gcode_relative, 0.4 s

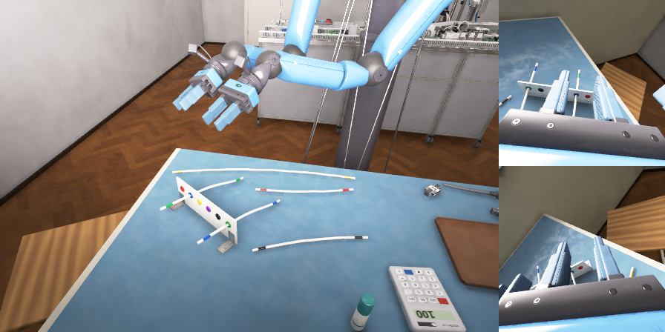R 683 -238 995, 91 -6 -42, -22 -91 -34, 36. L 692 -98 994, 91 -6 -42, -6 -100 0, 36. Camera 1132 404 1347, -60 -53 -60, -66 75 0

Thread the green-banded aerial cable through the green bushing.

T1 G91 G1 X0.1 Y0.2 Z-35.5
T2 G91 G1 X-0.4 Y-0.7 Z-35.5
